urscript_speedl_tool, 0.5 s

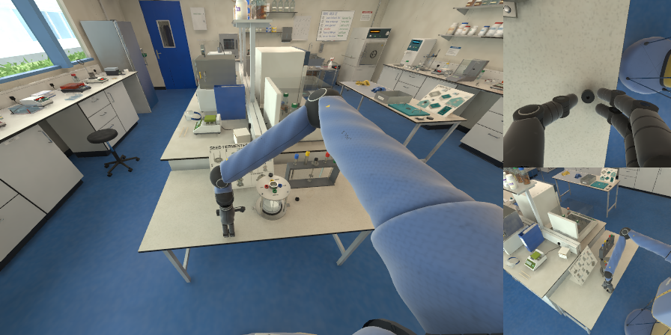R -115 806 465, 0 100 0, 10 0 -100, 31, tips 0 -28 176, 15 26 178, -15 26 178. Base. Camera 1646, 0 65 76, 100 0 0

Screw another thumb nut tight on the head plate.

speedl(in_tool([-0.002, 0.001, 0.021, 0.00, 0.00, 0.00]), a=5)
rq_move(203)
set_thumb([0.000, 0.000, 0.000])
set_index([0.000, 0.000, 0.000])
set_middle([0.000, 0.000, 0.000])
set_base([0.000, 0.000, 0.000])
